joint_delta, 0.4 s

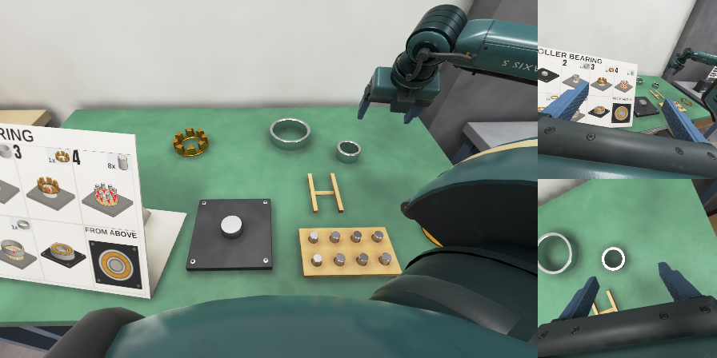R joints 59 100 -59 118 -107 77 64, 376 -515 176, 31 -28 -91, -67 -75 0, 90. L joints -24 36 62 131 130 -78 139, 288 317 309, 56 -83 -7, -83 -56 3, 110. Torso joints 430. Base. Head -31 48. Camera 97 -41 497, 57 -35 -74, -52 -85 0

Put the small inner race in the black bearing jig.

R444391460412416416474500 B500500500 E501500
